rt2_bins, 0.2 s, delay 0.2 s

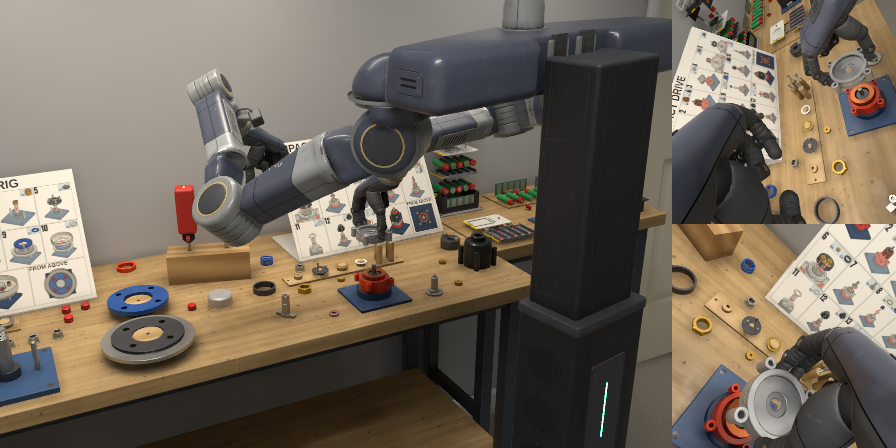R 439 -18 161, -6 1 -100, 99 -9 -6, 59, tips 15 8 125, 24 82 125, 7 82 126, -10 43 56, -22 42 51. L 535 169 273, 0 0 -100, -14 99 0, 18, tips 17 -24 106, 17 -71 108, 6 -43 75, -10 -40 66, -21 -39 60. Base. Camera -751 888 743, 77 -53 -36, -57 -82 -2

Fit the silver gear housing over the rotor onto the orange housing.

0 128 127 113 128 128 128 137 128 128 128 128 128 128 128 128 128 128 128 128 128 128 128 128 128 128 128 128 128 206 128 128 128 128 128 128 128 128 128 128 128 128 128 128 128 128 128 128
